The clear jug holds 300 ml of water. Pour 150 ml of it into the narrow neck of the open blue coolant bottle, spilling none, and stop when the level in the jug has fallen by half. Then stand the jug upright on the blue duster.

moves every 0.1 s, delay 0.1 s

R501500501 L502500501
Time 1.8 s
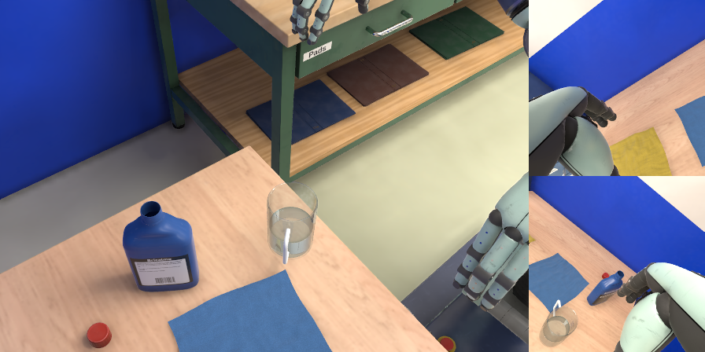C550 R528627437500600500424500435096t515488623i521606624m504606625r487607622e588608521 L564630332500600500576500565096t515512623i521394624m504394625r487393622e657609321

Rt500499499i500502499
Rt500492497i500509496m500505498r500503499
R502499502t499485492i500515491m500514492r500509495
Rt501480487i500522485m500516489r500515490
Rt501483487m500515488r500517488
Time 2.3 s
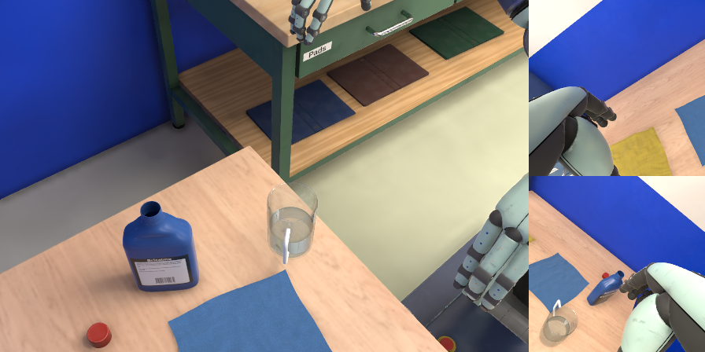C550 R528627437500600500424500435096t515474616i521619617m504618619r487615617e588608521 L564630332501600500576500565096t515512623i521394624m504394625r487393622e657609321

Rt499490492i500510491m500509492 L501499501
Rt500495495i500505495m500508493r500508494
Rt500498497m500505496r500506495
Ri500501499r500504496
R499502501498501500500
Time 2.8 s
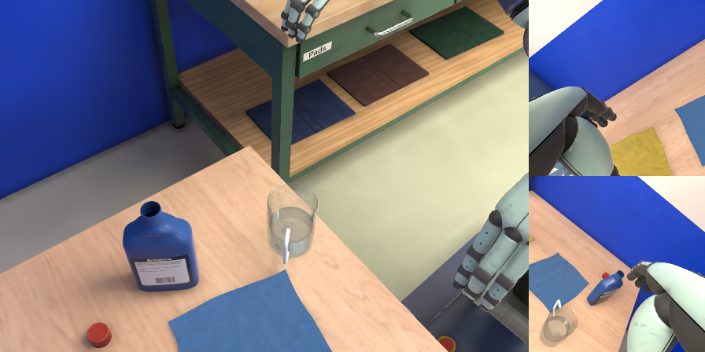C550 R528627437500600500424500435096t516464607i521630607m504630608r487630605e588608521 L564630332501600500576500565096t515512623i521394624m504394625r487393622e657609321

R495507501496502499500
R489516500493503498500
R482524500489505496500
R478531500486507495500
R477535501485508495500
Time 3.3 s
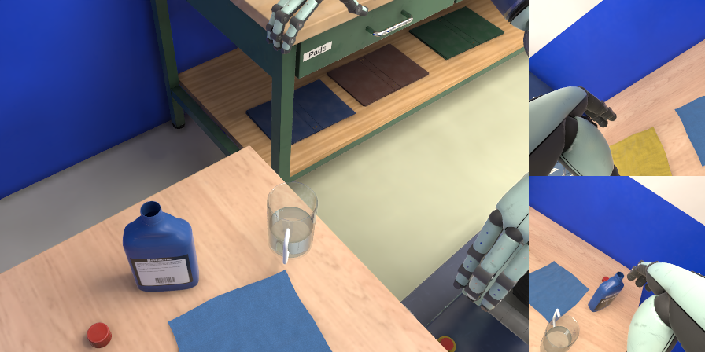C550 R521636435504599485419494441096t516463606i521630607m504630608r487631604e583619523 L564630332501600500576500565096t515512623i521394624m504394625r487393622e657609321

R479537502485508495500e484537503
R482539502485508495500e488535503
R485537500485508495500e494526503
R489535499486507496500e498514502
R491535500488507496500
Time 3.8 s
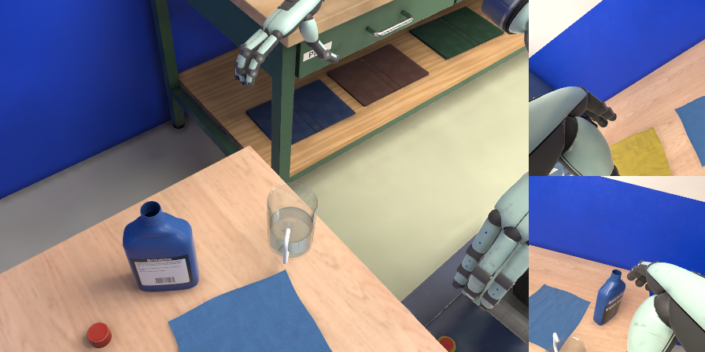C550 R510655432509590457411488455096t515463606i521630607m504630608r487631604e581634528 L564630332501600500576500565096t515512623i521394624m504394625r487393622e657609321

R491539499487507495500
R490542497485508494500
R492544497484508494500
R495544497485508494500
R499543497485508494500
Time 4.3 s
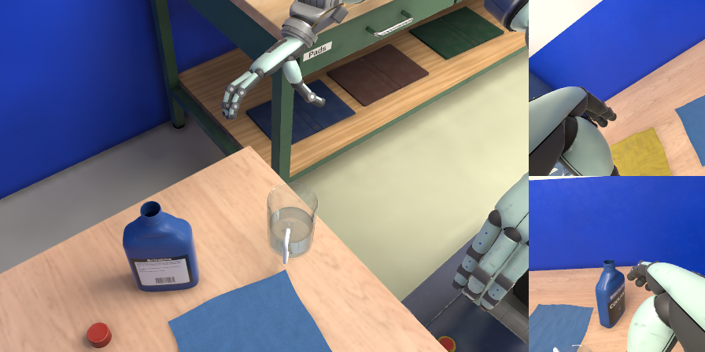C550 R505678429510573433404489473096t515463606i521630607m504630608r487631604e582634529 L564630332501600500576500565096t515512623i521394624m504394625r487393622e657609321

R502544497485508494500 L502499501
R504544499485508494500
R506544499485508494500
R509543498485508494500
R512541498485507494500
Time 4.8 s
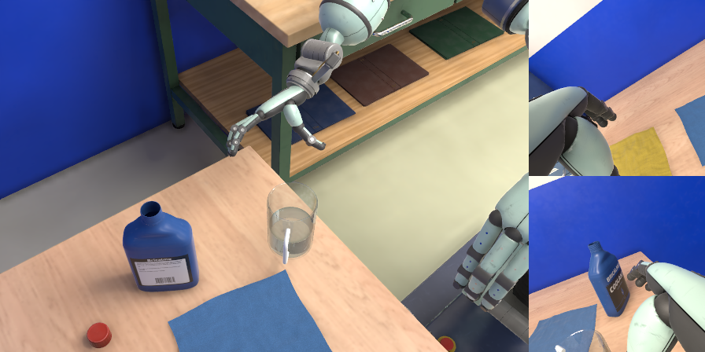C550 R507698426506554416401494489096t515463606i521630607m504630608r487631604e579642528 L564630332501600500576500565096t515512623i521394624m504394625r487393622e657609321

R513535499488506495500
R512527500491505496500
R508518501494504497500
R505511502496502498500
R503504502
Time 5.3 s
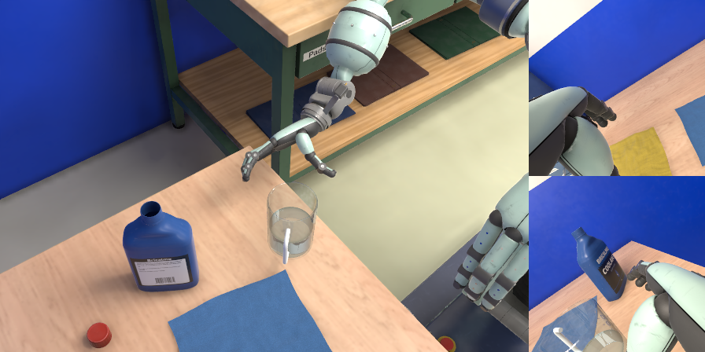C550 R512711425503539408400500497096t515463606i521630607m504630608r487631604e577648526 L564630332501600500576500565096t515512623i521394624m504394625r487393622e657608321

hold
hold
R500499501
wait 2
R500498502
hold
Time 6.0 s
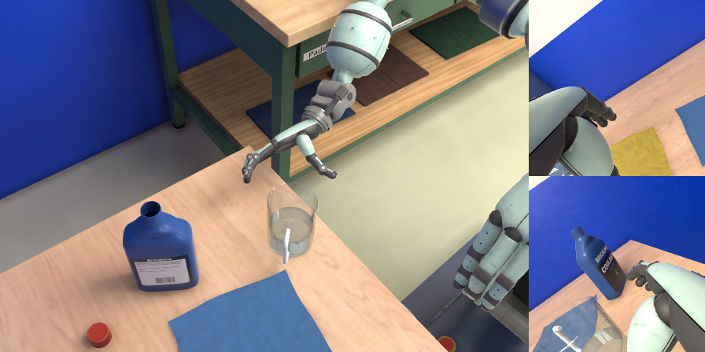C550 R512711425503539408400500497096t515463606i521630607m504630608r487631604e577648526 L564630332501600500576500565096t515512623i521394624m504394625r487393622e657609321

hold
hold
R501503499t500502502i500498502m500498502r500498502
R501506495t500505505i500494505m500495505r500494505
R500512489t500509507i500491507m500491507r500491507
R499516484t500511508i500489508m500489508r500490508
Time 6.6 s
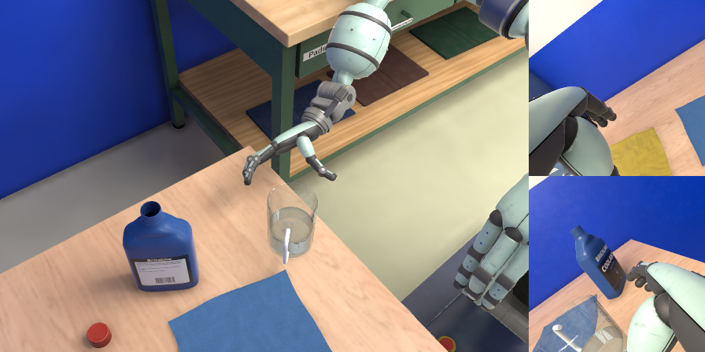C550 R512713423503539408400500497096t515466609i521626610m504627611r487627608e575652525 L564630332501600500576500565096t515512623i521394624m504394625r487393622e657608321

R500519480t500510507i500489508m500489508r500489508
R501518478i500496503m500496503r500496503
R501515477t500505503i500496503m500496503r500495503
R501512478t500500501i500499501m500499501
R501508483t500502500i500492503m500495502r500498502
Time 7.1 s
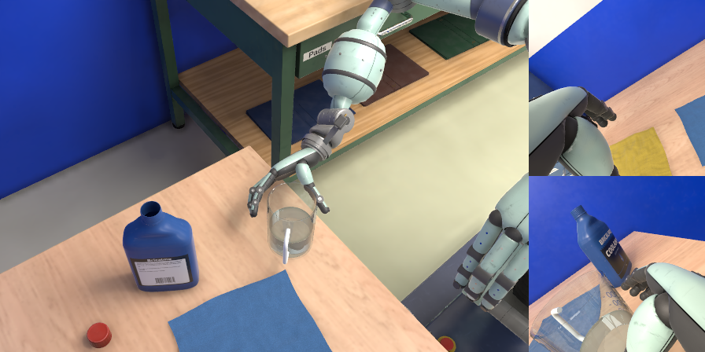C550 R512722411503539408400500497096t515479618i521615619m504616620r487616616e571664518 L564630332501600500576500565096t515512623i521394624m504394625r487393622e657608321

R500504490t500496497i500499501m500499501
R500501496t500499499
Rt500503501i500501499m500501500
Rt500514505i500494502m500496501
Rt500501501i500501500m501500500
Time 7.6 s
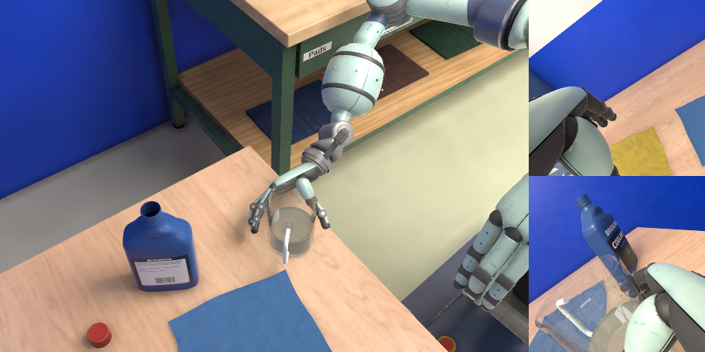C550 R512723407503539408400500497096t515480618i521612620m504614621r487615617e570667517 L564630332501600500576500565096t515512623i521394624m504394625r487393622e657608321

Rt500501500i500499500m500499500
Rt500494498i500503499m500502500
R501500502m500501500
R501500503
hold
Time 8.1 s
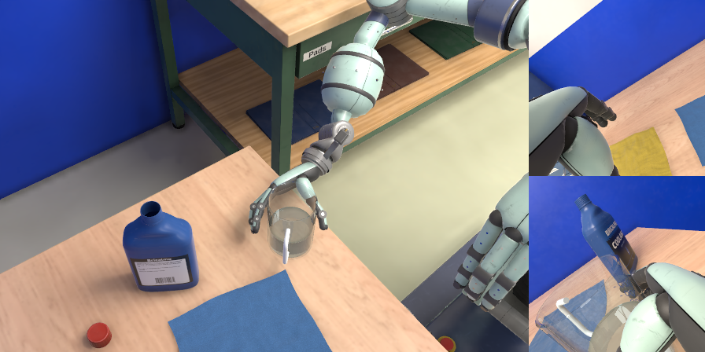C550 R512723407503539408400500497096t515480619i521613620m504614621r487615617e570667517 L564630332501600500576500565096t515512623i521394624m504394625r487393622e657608321

hold
hold
Rt500503502i500496502m500496502r500495502
Rt500507504i500493504m500493504r500492504
Rt500510505i500490505m500490504r500489504
Rt500511504i500489503m500489502r500489502
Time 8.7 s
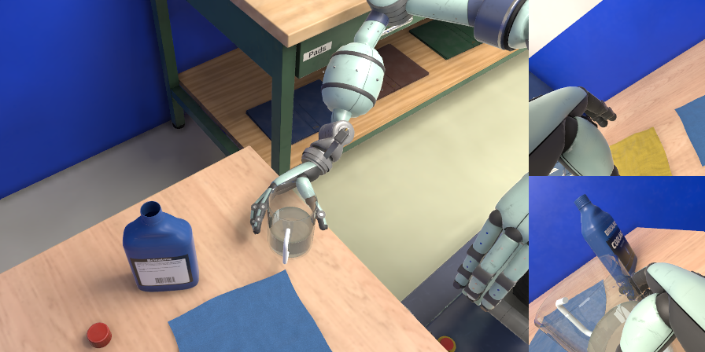C550 R512723407503539408400500497096t515485622i521607624m504607625r487607621e570667517 L564630332501600500576500565096t515512623i521394624m504394625r487393622e657608321

Rt500499499i500491502m500489501r500490501
Ri500502499m500489500r500490500
Rt500503501i500497501m499500500r500495500
Rt500518504i500489502m500499500
Rt500531505i500480503m500496500r500496501
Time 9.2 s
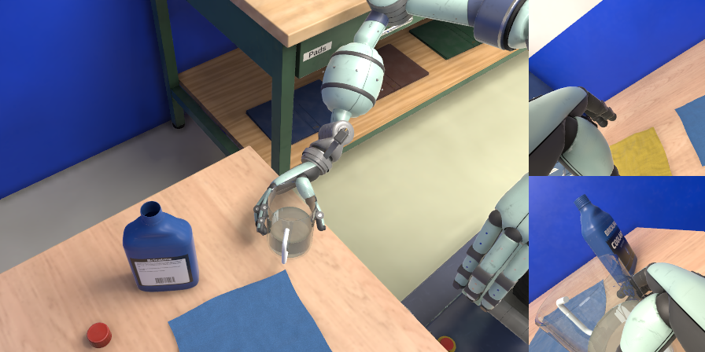C550 R512723407503539408400500497094t515489623i521599626m504598625r487596621e570667517 L564630332501600500576500565096t515512623i521394624m504394625r487393622e657608321

Rt501532503i500482502m500493500r500494501
Rt501533503i500479501m500488500r500492501
Ri499477500
Ri499479500m500488499
hold
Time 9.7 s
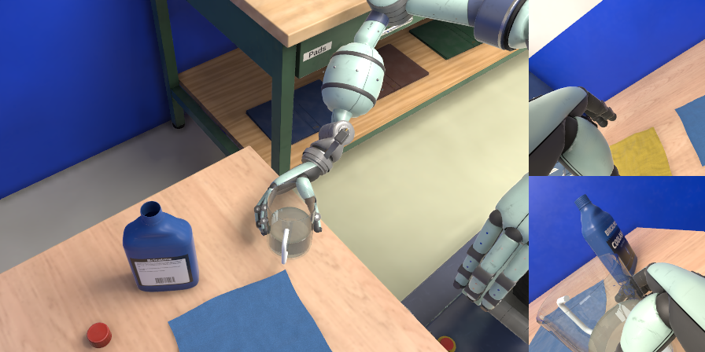C550 R512723407503539408400500497086t515494624i521595625m504596626r487596622e570667517 L564630332501600500576500565096t515512623i521394624m504394625r487393622e657608321

hold
R500495502
R500488502500501500500
R496475504500503500500
R491466507500507501500t499531502
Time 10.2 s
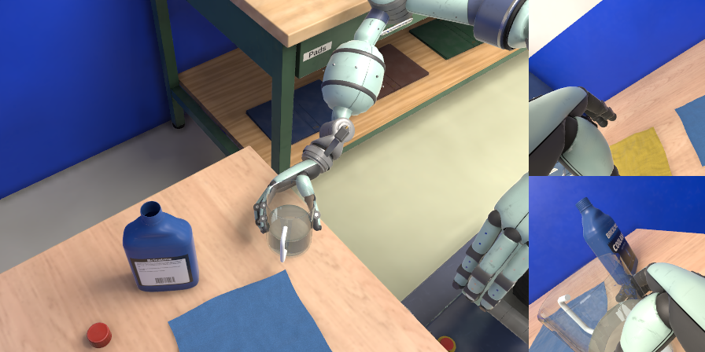C550 R511719407501539408400500498086t516494625i520595625m504596625r487596622e570664518 L564630332501600500576500565096t515512623i521394624m504394625r487393622e657609321

R482460509500510505500
R475461511501512509500
R468463511501512511500
R465466511501512511500
R462468510502512511500
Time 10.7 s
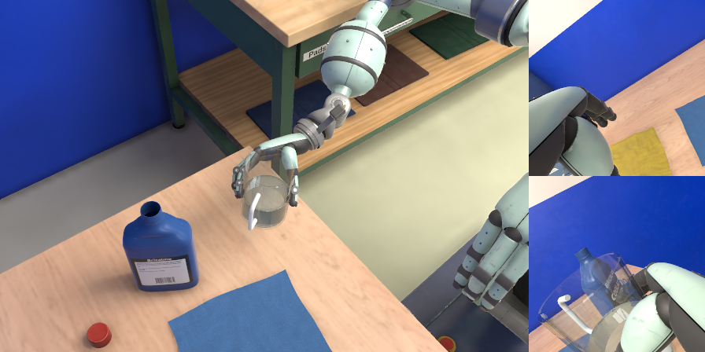C550 R496700412478539411403486518086t515495625i520595625m504596625r487596622e570659519 L564630332501600500576500565096t515512623i521394624m504394625r487393622e657608321

R461470510503512511500
R459473508503512510500
R458474507503512510500e482507476
R458475505504512510500e480505472
R456474504505513511500t499530502i501479501r502492500e478506467
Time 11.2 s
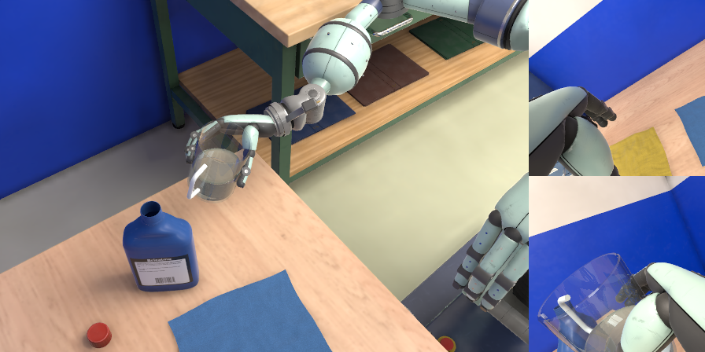C550 R473686416453537420413467537086t515495625i520595625m504596625r487596622e565660512 L564630332501600500576500565096t515512623i521394624m504394625r487393622e657609321

R456477501505514511500e478509463
R457479500505514511500
R460481497506514511500
R464483495507514510500
R469487491508513510500
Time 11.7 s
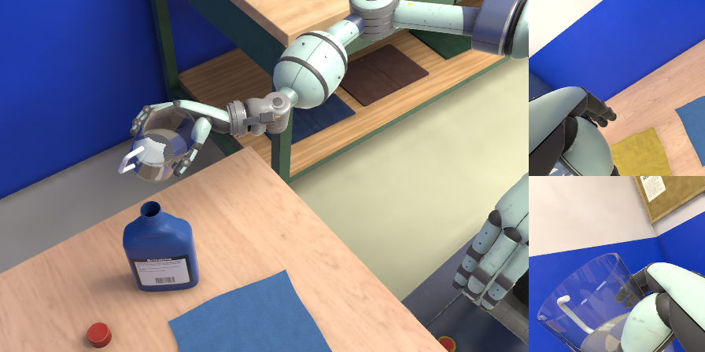C550 R450677416428534439432448551086t514495624i521595625m504596625r488596621e556664495 L564630332501600500576500565096t515512623i521394624m504394625r487393622e657609321

R474489490508513510500i500480501m500488500r500491501
R481493488508514509500
R487496487508514509500
R495500485508513508500
R502502486508512507500
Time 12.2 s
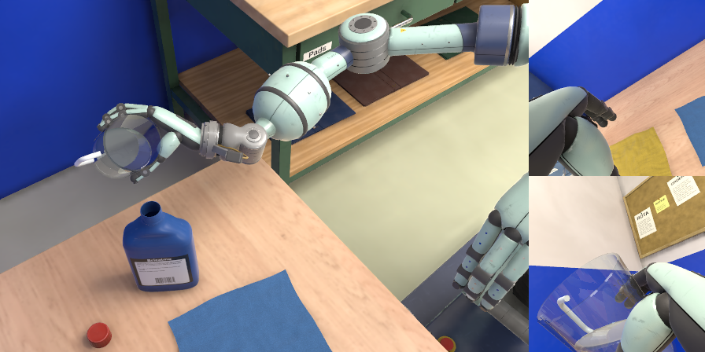C550 R439674410412528463454431556086t514495624i521595625m504596626r487596622e551668475 L564630332501600500576500565096t515512623i521394624m504394625r487393622e657609321

R506503489507510505500
R508504492505508504500
R508503495504505503500
R507501496503503502500t500529503e502512478
R504499500e502509483
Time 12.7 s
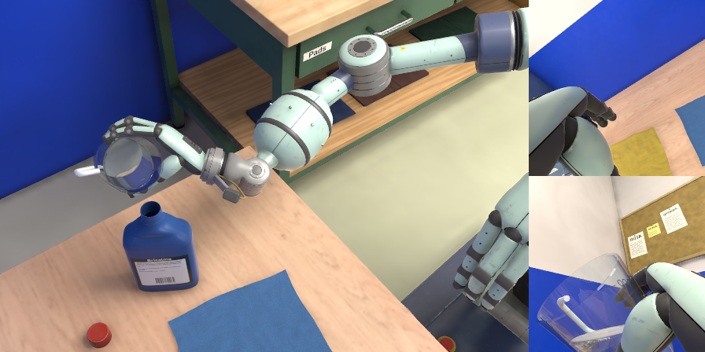C550 R441676406406525477466423555086t515494624i521595625m504596626r487596622e551672466 L564630332501600500576500565096t515512623i521394624m504394625r487393622e657609321

hold
hold
hold
hold
hold
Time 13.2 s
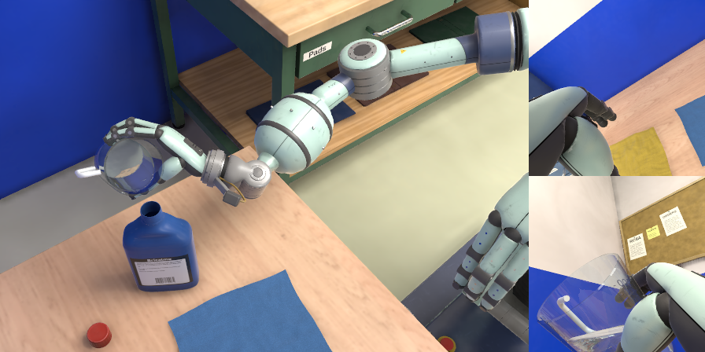C550 R441677406406525477466423555087t514493624i521595625m504596626r487596622e551672465 L564630332501600500576500565096t515512623i521394624m504394625r487393622e657609321

R504497500
hold
hold
hold
R503497501
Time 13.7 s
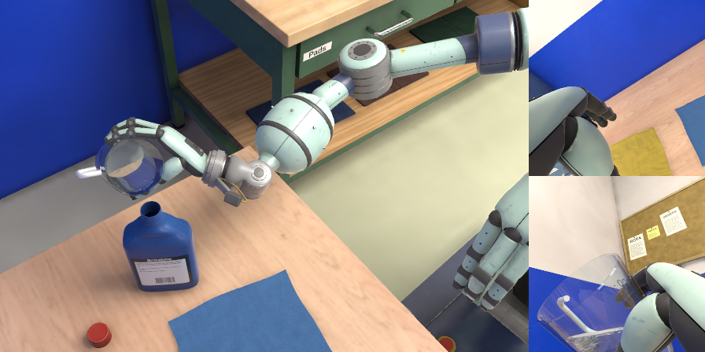C550 R441677406406525477466423555087t514493624i521595625m504596626r487596622e551672466 L564630332501600500576500565096t515512623i521394624m504394625r487393622e657609321

hold
hold
hold
Rt501529503m500489500r501492501
hold
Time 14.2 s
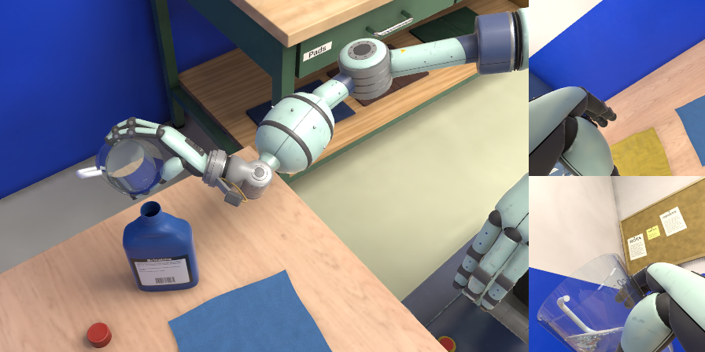C550 R442676406406525477466423555087t514493624i521595625m504596626r487596622e551672466 L564630332501600500576500565096t515512623i521394624m504394625r487393622e657609321

hold
hold
hold
hold
hold
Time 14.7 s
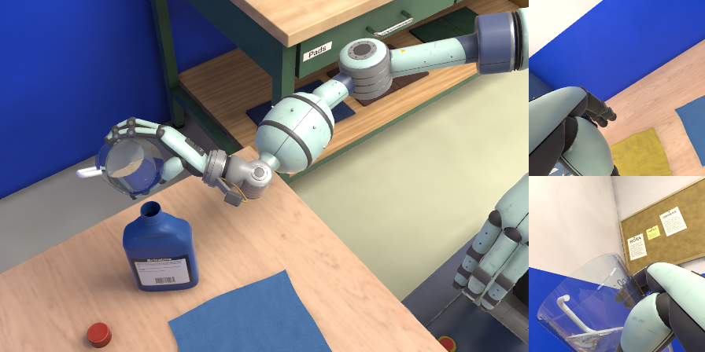C550 R442676406406525477466423555087t515493624i521595625m504595626r487595622e551672466 L564630332501600500576500565096t515512623i521394624m504394625r487393622e657609321

hold
hold
hold
hold
hold
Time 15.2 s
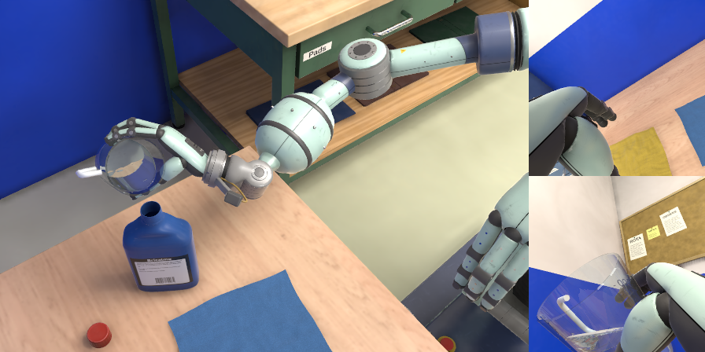C550 R442676406406525477466423555087t515493624i521595625m504595626r487595622e551672466 L564630332501600500576500565096t515512623i521394624m504394625r487393622e657609321

hold
hold
hold
R502498500501500501500
R503499498503500502500
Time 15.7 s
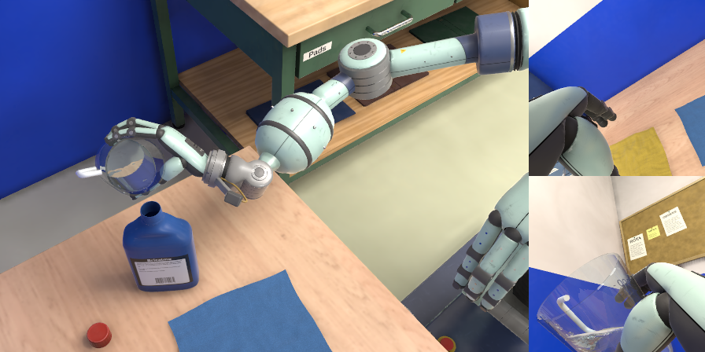C550 R442676406406525477467423554087t515493624i521595625m504595626r487595622e551672465 L564630332501600500576500565096t515512623i521394624m504394625r487393622e657609321

R504500496506500504500
R504500496508500505500
R503498497509500506500
R503496498510500507500
R503494500509500507500
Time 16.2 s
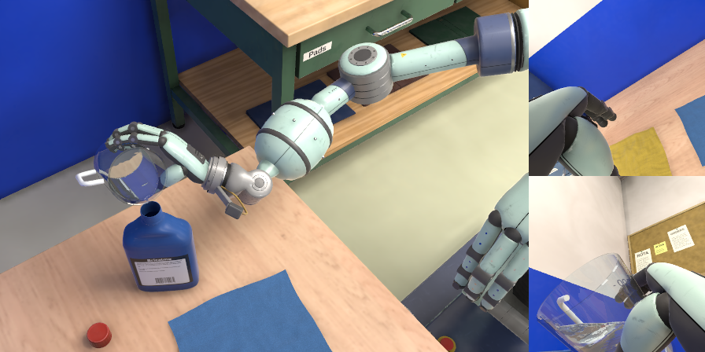C550 R442677403404519480474413543087t515493624i521595625m504595626r487595622e551673463 L564630332501600500576500565096t515512623i521394624m504394625r487393622e657609321

R502493502508500505500
R501491504507500504500
R500488505505500504500
R501487505504500503500
R501488504504499503500
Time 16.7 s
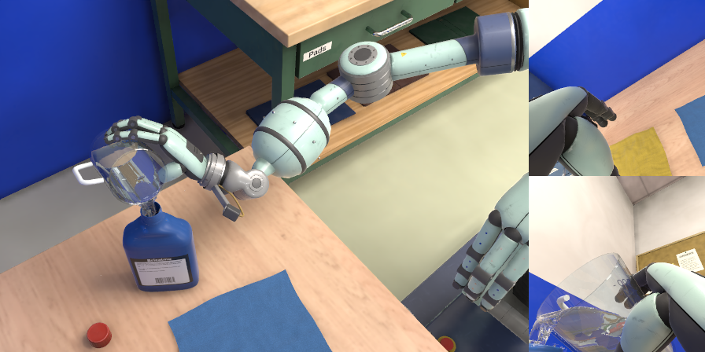C550 R441673405402514483481407532087t515493624i521595625m504595626r487595622e551672464 L564630332501600500576500565096t515512623i521394624m504394625r487393622e657609321

R502491502504499503500
R502493502504500502500t499528503i500479501r501493500
R503494501504500502500
R503495501503500502500
R503495500503500502500
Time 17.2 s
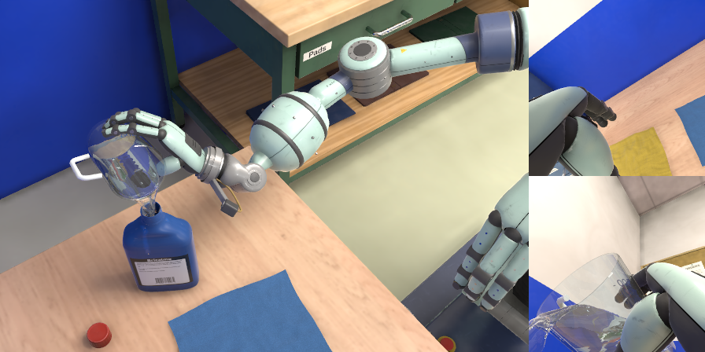C550 R441670405402511483485404525087t515493624i521594625m504595626r488595622e551671465 L564630332501600500576500565096t515512623i521394624m504394625r487393622e657609321

R503495500503500503500
R503495500503500503500
R503495500503500502500t501536502m500489499r500496500
R503494500504500502500
hold
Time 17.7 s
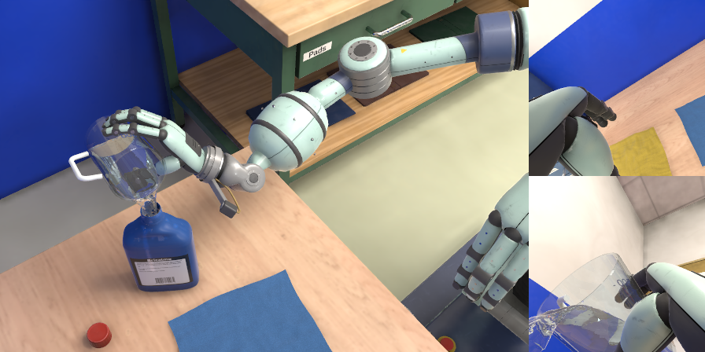C550 R441668404402508484489403519086t516495625i521595625m504596626r487596622e550671465 L564630332501600500576500565096t515512623i521394624m504394625r487393622e657609321

R503502502497500498500
R503509502491500495500e501504483
R504516499487500492500
R504516497485500490500
R504513498485500490500
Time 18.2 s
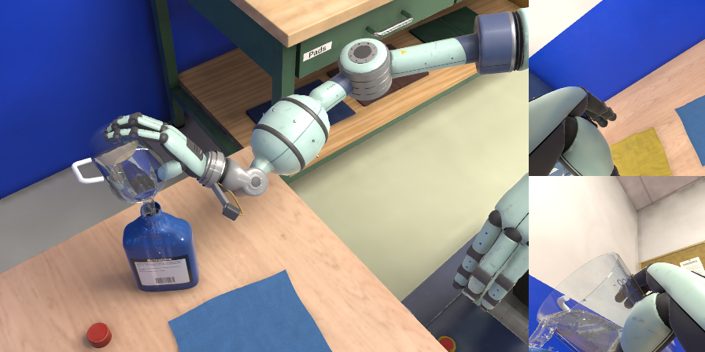C550 R442674404403515482479408534086t516495625i521595625m504596626r487596621e551672464 L564630332501600500576500565096t515512623i521394624m504394625r487393622e657609321

R504506500486500491500
R503501501489500493500
R502498502493500495500
R502497501496500497500
hold
